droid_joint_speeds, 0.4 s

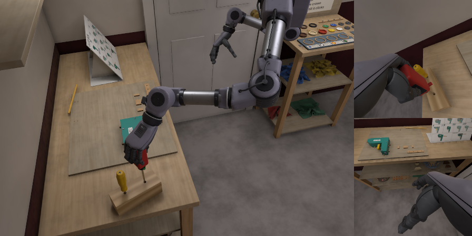R joints -29 1 136 -157 91 -165, 222 -65 1049, -37 43 -82, 92 6 -39, 96, tips 15 -12 123, 26 105 124, 5 106 125, -16 106 122, -40 102 103. L joints -6 62 89 28 -64 64, 431 687 1097, 0 1 -100, -57 -82 -1, 35, tips 15 -23 124, 23 -72 125, 5 -73 125, -12 -65 121, -32 -66 109. Torso joints 730. Base. Camera 133 1263 1846, 19 -71 -68, -97 -23 -4

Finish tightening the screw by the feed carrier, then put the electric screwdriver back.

[0.00, 0.00, 0.00, 0.00, 0.00, 0.00, 0.00, 0.000, 0.000, 0.000, 0.000, 0.000, 0.000, 0.000, 0.000, 0.000, 0.000, 0.000, 0.000, 0.000, 0.000, 0.000, 0.03, -0.06, -0.04, -0.04, 0.01, -0.04, 0.80, 0.000, 0.000, 0.000, 0.000, 0.000, 0.000, 0.000, 0.000, 0.000, 0.000, 0.000, 0.000, 0.000, 0.000, 0.000, 0.000, 0.000, 0.000, 0.000]
